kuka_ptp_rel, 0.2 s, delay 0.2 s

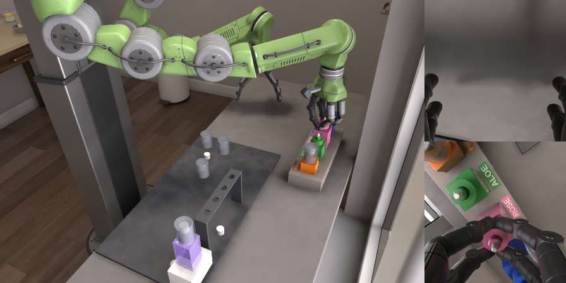R joints -22 66 3 32 135 127 20, 667 41 863, 0 0 -100, -74 67 0, 0, tips 19 -8 145, 18 8 145, -18 9 145, -18 -8 145. L joints 13 -37 88 63 127 152 -62, 427 233 817, 3 -17 -98, 98 17 0, 126, tips 18 74 147, 18 -74 147, -18 -74 147, -18 74 147. Torso joints 599. Base. Camera 687 -863 1453, -31 74 -59, 94 34 -6

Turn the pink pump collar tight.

R: PTP_REL {A1 -0.02, A2 1.27, A3 -2.35, A4 0.98, A5 -0.04, A6 -0.09, A7 24.18}
R: SET_index({index_x 0.0, index_y 2.7, index_z 0.6})
R: SET_middle({middle_x 0.0, middle_y 1.1, middle_z 0.3})
